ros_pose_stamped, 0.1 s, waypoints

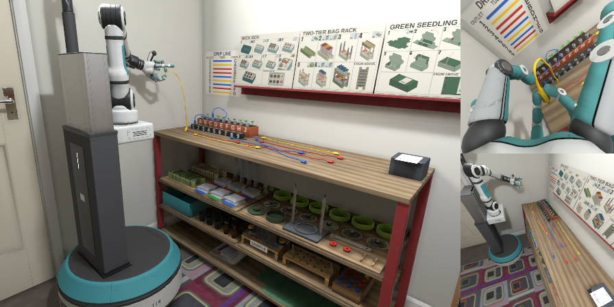R 478 225 1149, 92 -24 -32, -33 -1 -94, 22, tips 0 -19 132, 113 -36 129, 12 15 133, -12 15 133, -113 -37 129. Base. Camera -622 -1312 1173, 71 65 -27, 68 -74 2
pose: {position: {x: 0.4777, y: 0.2245, z: 1.1491}, orientation: {x: -0.524, y: 0.621, z: -0.478, w: 0.333}}
gripper: {position: 0.0218}
thumb: {thumb_x: 0.0000, thumb_y: -0.0186, thumb_z: 0.1324}
index: {index_x: 0.1129, index_y: -0.0364, index_z: 0.1286}
middle: {middle_x: 0.0116, middle_y: 0.0147, middle_z: 0.1327}
ring: {ring_x: -0.0117, ring_y: 0.0155, ring_z: 0.1329}
little: {little_x: -0.1129, little_y: -0.0365, little_z: 0.1290}
base: {forward: 0.0000, left: 0.0000, turn_left: 0.000}

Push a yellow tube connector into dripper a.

pose: {position: {x: 0.4597, y: 0.2213, z: 1.1467}, orientation: {x: -0.509, y: 0.604, z: -0.503, w: 0.352}}
gripper: {position: 0.0066}
thumb: {thumb_x: 0.0000, thumb_y: -0.0186, thumb_z: 0.1328}
index: {index_x: 0.1134, index_y: -0.0365, index_z: 0.1283}
middle: {middle_x: -0.0038, middle_y: 0.0132, middle_z: 0.1247}
ring: {ring_x: 0.0033, ring_y: 0.0153, ring_z: 0.1276}
little: {little_x: -0.1131, little_y: -0.0366, little_z: 0.1288}
base: {forward: 0.0000, left: 0.0002, turn_left: 0.000}
